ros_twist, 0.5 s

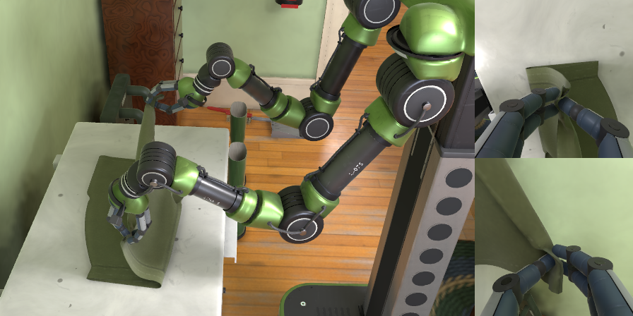R 666 -171 1090, 93 -12 -34, 32 -16 93, 0, tips 0 -5 146, 12 6 147, -12 7 148. L 666 261 1000, 1 0 -100, 95 -30 1, 0, tips 0 14 143, 12 -1 146, -12 0 145. Base. Camera 459 1162 1929, -2 -79 -61, -100 0 4

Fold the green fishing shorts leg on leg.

right_twist: {linear: {x: -0.065, y: -0.005, z: 0.001}, angular: {x: 0.00, y: -0.01, z: 0.00}}
right_gripper: {position: 0.000}
right_thumb: {thumb_x: 0.000, thumb_y: 0.000, thumb_z: 0.000}
right_index: {index_x: 0.000, index_y: 0.000, index_z: 0.000}
right_middle: {middle_x: 0.000, middle_y: 0.000, middle_z: 0.000}
left_twist: {linear: {x: -0.065, y: -0.004, z: 0.002}, angular: {x: 0.00, y: -0.01, z: 0.00}}
left_gripper: {position: 0.000}
left_thumb: {thumb_x: 0.000, thumb_y: 0.000, thumb_z: 0.000}
left_index: {index_x: 0.000, index_y: 0.000, index_z: 0.000}
left_middle: {middle_x: 0.000, middle_y: 0.000, middle_z: 0.000}
cmd_vel: {linear: {x: 0.061, y: -0.002}, angular: {z: -0.004}}
